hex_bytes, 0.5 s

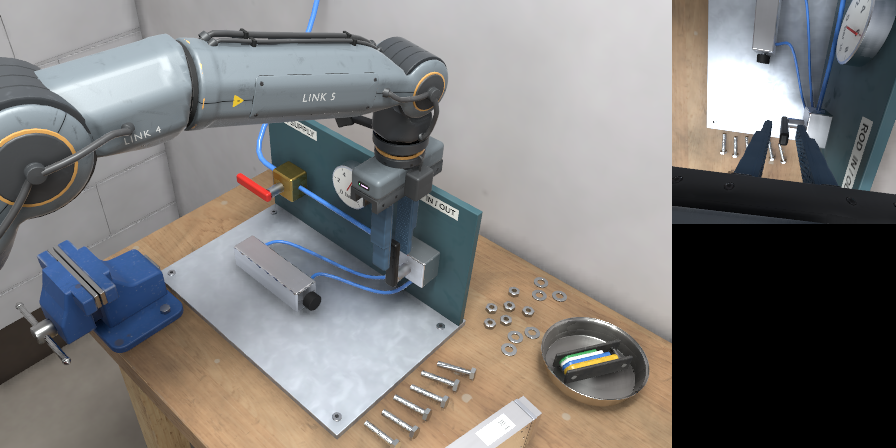R 76 642 690, -1 100 0, 71 1 71, 36. Camera 1692, 0 65 76, 100 1 0

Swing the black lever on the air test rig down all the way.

7DF80581080C7EF800EF1
